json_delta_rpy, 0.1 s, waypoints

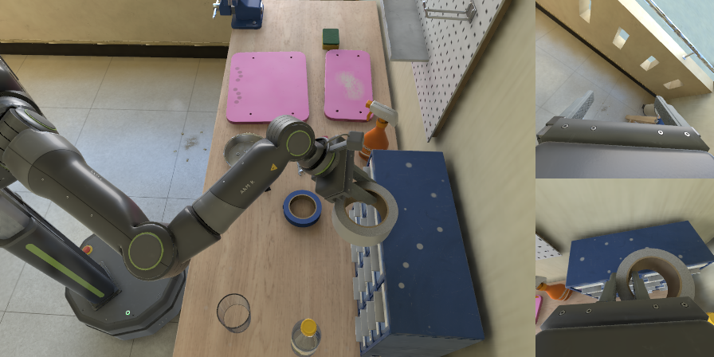R 535 -727 370, 47 -58 -66, -78 -63 -1, 25. L 458 623 547, 48 49 -73, 88 -32 36, 110. Camera 161 -888 1002, 33 42 -84, 75 -66 -3

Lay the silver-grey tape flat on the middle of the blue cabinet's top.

{"right": {"position": {"x": 49.7, "y": -53.0, "z": 11.6}, "rotation": {"roll": -0.4, "pitch": -0.2, "yaw": -1.1}, "grip": 0.00}, "left": {"position": {"x": 0.6, "y": 1.0, "z": 0.0}, "rotation": {"roll": -0.1, "pitch": -0.1, "yaw": 0.0}}}
